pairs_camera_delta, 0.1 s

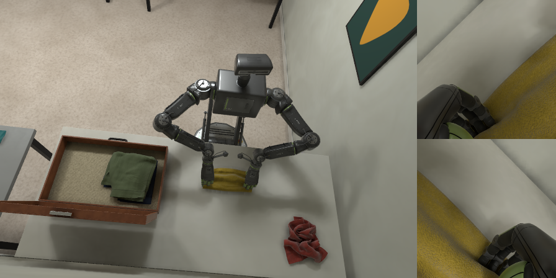R 2 240 1552, -11 44 89, 9 90 -43, 33, tips 15 19 125, 22 67 126, 5 66 125, -13 62 122, -28 90 109. L 228 265 1565, -11 43 89, 21 -87 45, 38, tips 14 -14 124, 21 -68 126, 4 -66 125, -13 -63 122, -27 -60 109. Base. Camera 1516, 10 -43 -90

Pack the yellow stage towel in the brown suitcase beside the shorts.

R: position x=-2 y=+1 z=+4 rotation rx=+0.4 ry=+0.0 rz=+0.3 grip=-11 thumb thumb_x=+1 thumb_y=+5 thumb_z=+0 index index_x=-1 index_y=-7 index_z=+0 middle middle_x=-1 middle_y=-5 middle_z=+0 ring ring_x=+0 ring_y=-5 ring_z=+0 little little_x=+0 little_y=+0 little_z=+0 | L: position x=+1 y=+1 z=+5 rotation rx=+0.6 ry=+0.2 rz=-0.2 grip=-5 thumb thumb_x=+0 thumb_y=+1 thumb_z=+0 index index_x=+0 index_y=+5 index_z=-1 middle middle_x=+0 middle_y=+4 middle_z=+0 ring ring_x=+0 ring_y=+6 ring_z=+0 little little_x=+0 little_y=+5 little_z=+0 | base forward=+0 left=+0 turn_left=+0.0
